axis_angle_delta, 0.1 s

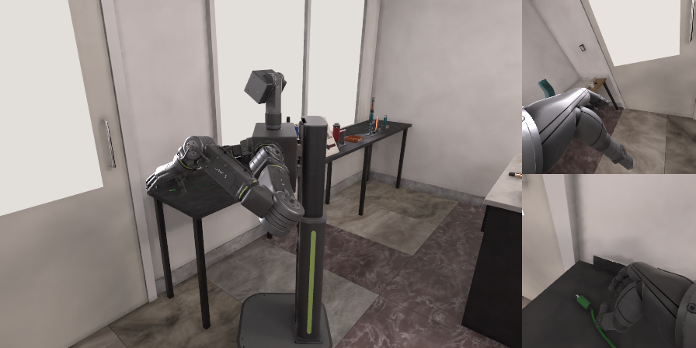R 610 -485 45, 34 41 -85, 77 -64 0, 13, tips 14 21 90, 14 57 91, 5 36 62, -8 33 55, -18 32 50. L 379 350 351, 17 -30 -94, -98 -12 -14, 81, tips 13 10 103, 18 -89 104, 3 -90 105, -11 -90 102, -24 -88 86. Base. Camera 42 1290 743, 4 -94 -34, -100 -4 -1

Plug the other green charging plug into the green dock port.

right position: 1.6 1.9 -1.6; rotation: -0.73 -0.28 0.62 0.8; gripper: 1.4; thumb: 0.0 0.0 0.0; index: 0.0 0.0 0.1; middle: 0.0 0.0 -0.1; ring: 0.0 0.1 -0.1; little: 0.0 0.0 0.0
left position: 0.0 0.0 0.0; rotation: 0.14 -0.99 -0.08 0.1
